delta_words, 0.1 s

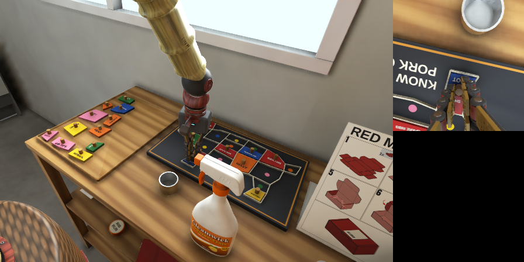R 18 543 546, 1 100 0, -95 1 30, 10. Base. Camera 1450, 4 63 78, 100 -6 0

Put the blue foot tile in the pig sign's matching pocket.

R down 2 open 24 B500500500
